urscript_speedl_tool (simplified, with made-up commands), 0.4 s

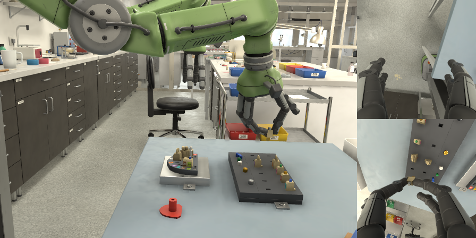R 193 200 755, 16 96 23, -96 21 -19, 9, tips 18 -24 147, 18 1 141, -18 8 146, -18 -99 132. L 49 141 1097, 0 100 0, 9 0 -100, 126, tips 18 74 147, 18 -74 147, -18 -74 147, -18 74 147. Base. Camera 298, 1 24 97, 100 -2 0

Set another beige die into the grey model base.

right: speedl(in_tool([0.022, 0.112, -0.032, -0.12, -0.16, -0.68]), a=5)
right: rq_move(255)
right: set_thumb([0.000, 0.000, 0.000])
right: set_index([0.000, 0.000, 0.000])
right: set_middle([0.000, 0.000, 0.000])
right: set_ring([0.000, 0.000, 0.000])
left: speedl(in_tool([0.000, 0.000, 0.000, 0.00, 0.00, 0.00]), a=5)
left: rq_move(0)
left: set_thumb([0.000, 0.000, 0.000])
left: set_index([0.000, 0.000, 0.000])
left: set_middle([0.000, 0.000, 0.000])
left: set_ring([0.000, 0.000, 0.000])
set_base([0.000, 0.000, 0.000])
